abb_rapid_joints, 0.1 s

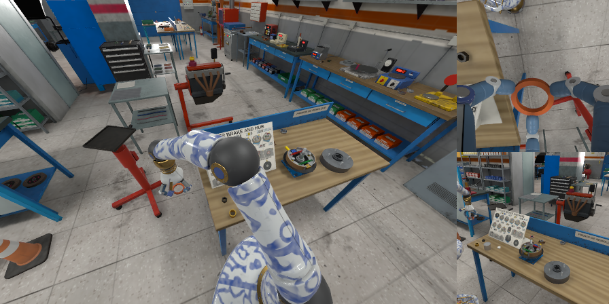R joints -48 39 15 84 -11 59 -16, 344 446 1001, 0 0 -100, 14 99 0, 50, tips 0 -34 139, 28 16 135, -29 16 135. Torso joints 590. Base. Head 9 46. Camera 19 164 1616, 69 11 -72, 16 -99 0
MoveAbsJ [-47.6,38.7,15.1,84.3,-11.4,58.6,-16.5], vmax, fine, tool0;
g_MoveTo 49.8;
Set_thumb [0.0,-33.7,138.6];
Set_index [27.9,16.2,134.6];
Set_middle [-28.5,15.9,135.0];
Set_torso [590.0];
Set_base [0.0,0.0,0.0];
Set_head [8.9,45.8];

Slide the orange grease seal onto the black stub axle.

MoveAbsJ [-47.5,38.7,15.1,84.2,-11.4,58.7,-16.5], vmax, fine, tool0;
g_MoveTo 34.7;
Set_thumb [0.0,-28.5,136.8];
Set_index [22.2,13.5,132.6];
Set_middle [-22.3,12.8,132.9];
Set_base [41.2,-47.8,3.8];
